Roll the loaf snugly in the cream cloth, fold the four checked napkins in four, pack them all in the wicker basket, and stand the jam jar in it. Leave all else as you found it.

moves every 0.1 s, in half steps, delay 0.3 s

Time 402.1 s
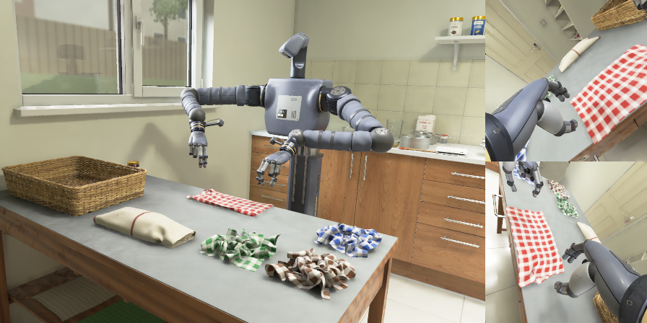C512 R463586620501600491518491402050t515514624i524579625m506579625r490540566l479539559e435522722 L529593581481596480568527568050t515485624i523420625m506421625r490460566l479461559e633549583

R531512469502478502500t500480499i500518500m500520500 L524492489504520496500
R535514465502476502500 L526492487504524496500
R535514465502474502500i500504500 L526492489504524496500
R533512465502474500500i500502500 L524490487504522496500
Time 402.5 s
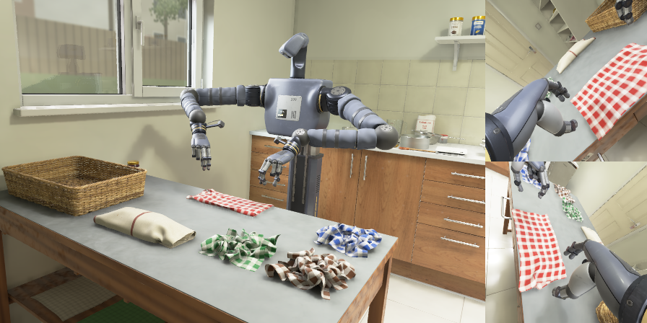C512 R467588616502600493528492404082t515498625i524596625m506596625r490540566l479539559e435523718 L531592579481597483574525562050t515485624i523420625m506421625r490460566l479461559e637546583

R533512467502476500500e509504448 L524490487504522496500
R533514467502476502500 L524490487502524496500
R533514465502476502500 L524492489504524494500
R531516469502476500500 L522492488504524494500
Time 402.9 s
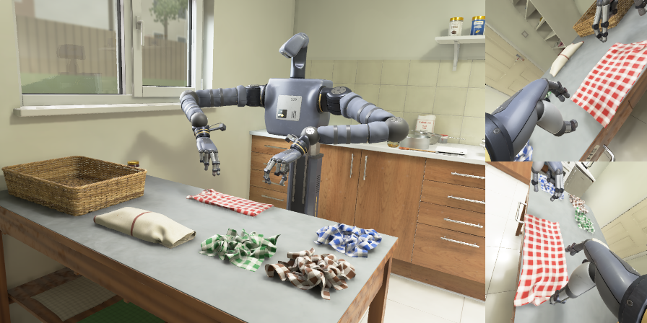C512 R473590609502600494543494410096t515490623i524604625m506604625r490540566l479539559e436525706 L536591577482598488583522551050t515485624i523420625m506421625r490460566l479461559e645539584

R529520471502476500500 L520492486502526496500
R527524475502478502500 L518494484502526494500
R526528477502480502500 L516494484502528494500
R526528479500480502500 L516492482502530494500
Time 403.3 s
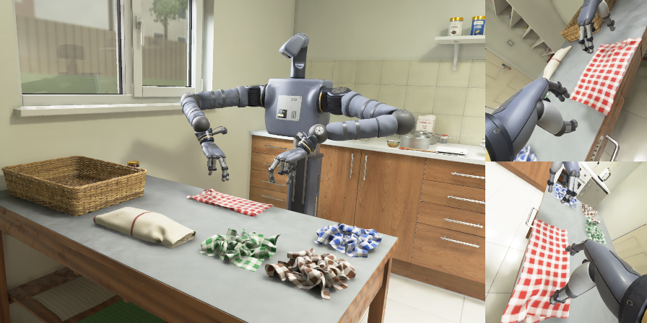C512 R481594602502600497561496421096t515490623i524604625m506604625r490540566l479539559e439527695 L542589575484599494593517533050t515485624i523420625m506421625r490460566l479461559e651532585

R526528479500478502500 L516494482500530494500
R526528479500480502500 L514494482500530494500e498486496
R524530479502480502500 L514494484502528494500e492490494
R520530484502484500500 L512494486502524496500e494496496
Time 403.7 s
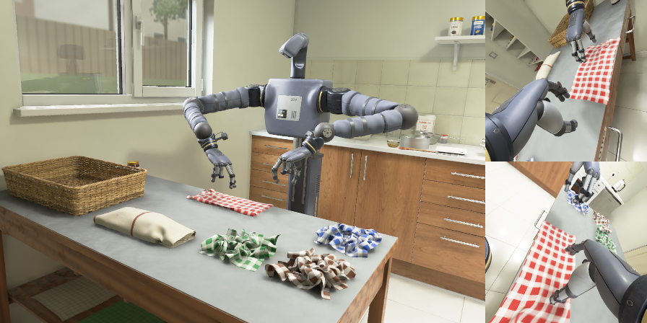C512 R487600597501600498573498431096t515490623i524604625m506604625r490540566l479539559e444533686 L545587571487599498598513513050t515485624i523420625m506421625r490460566l479461559e653527585

R514530488500488500500 L508496492500518498500e492500496
R506532494 L504498496500510498500
R502532500
R500530502
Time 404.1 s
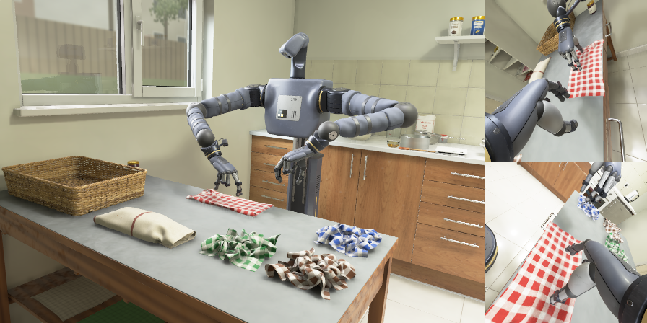C512 R491607593501600500581499442096t515490623i524604625m506604625r490540566l479539559e449538678 L548586567491600500599509495050t515485624i523420625m506421625r490460566l479461559e652525584

R500524500
R500518500e504504496
R500514500
R500510500
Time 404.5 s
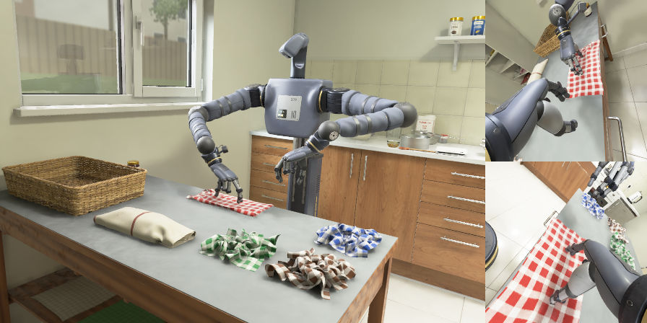C512 R492613592501600500582499443096t515490623i524604625m506604625r490540566l479539559e451542677 L549586567491600501599509492050t515485624i523420625m506421625r490460566l479461559e651525584

R500506500
hold
L500500500
hold
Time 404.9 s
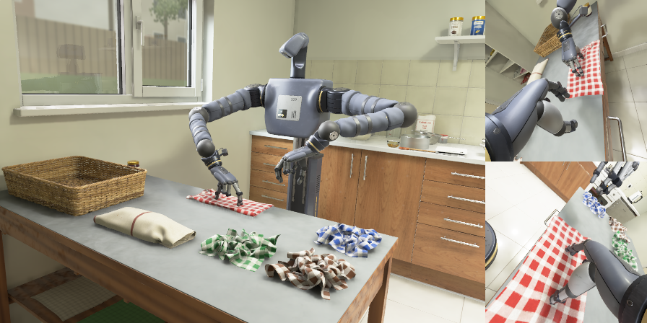C512 R492616592501600499582499443096t515490623i524604625m506604625r490540566l479539559e452543676 L549586567491600501599509492050t515485624i523420625m506421625r490460566l479461559e651525584

hold
R500504502
R500506502t500502501i500498501m500498501
hold
Rt500505501i500496500m500495500
Rt500510502i499498500m500496500
Rt500523504i499493502m500490501r500500497l500501498
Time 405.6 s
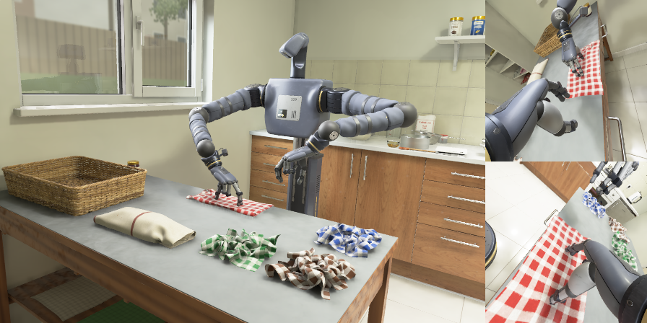C512 R492616592501600499582499443096t515490624i524603625m506604625r490540566l479539559e452543676 L549586567491600501599509492050t515485624i523420625m506421625r490460566l479461559e651525584

Rt501535502i499486503m500484501l501500497
Rt501527501i500489502m500487500r500500497l501500497
Rt502533497i499486501m500486499r500500497l501501498
Rt502524496i500490499l500500498
